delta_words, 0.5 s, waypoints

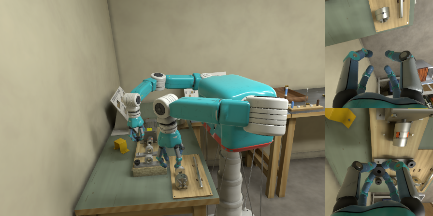R -173 499 960, 1 100 0, 73 0 -69, 21, tips 0 -17 122, 17 0 122, 0 18 122, -18 0 122. L -3 429 626, 0 100 0, 84 0 55, 42, tips 0 27 123, 28 0 123, 0 -27 123, -28 0 123. Base. Camera 634, -3 33 94, 100 8 0

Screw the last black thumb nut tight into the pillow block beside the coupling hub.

R down 30 near 23 tipaway 0 close 15t500515492i479500488m500477488r522500488 L away 1t500500500i500500500m500500500r500500500 B500500500
